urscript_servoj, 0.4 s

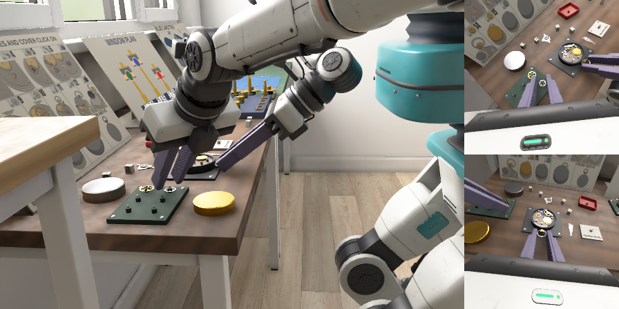R joints 91 -14 -122 106 -138 94 -44, 432 61 19, 79 -6 -62, -7 -100 0, 24. L joints 81 64 -100 112 -103 35 3, 513 181 34, 43 -48 -77, -74 -67 0, 25. Torso joints 227. Base. Camera 337 804 272, 11 -95 -31, -99 -9 -6
servoj([1.5916, -0.2376, -2.1308, 1.8522, -2.4168, 1.6446, -0.7678]) # right
rq_move(207) # right
servoj([1.4218, 1.1190, -1.7534, 1.9558, -1.7892, 0.6077, 0.0528]) # left
rq_move(206) # left
set_torso([0.227])
set_base([0.000, 0.000, 0.0000])

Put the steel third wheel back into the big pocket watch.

rq_move(228) # right
servoj([1.4068, 1.1132, -1.7570, 1.9469, -1.8016, 0.5935, 0.0546]) # left
rq_move(208) # left
set_base([0.000, 0.000, 0.0002])
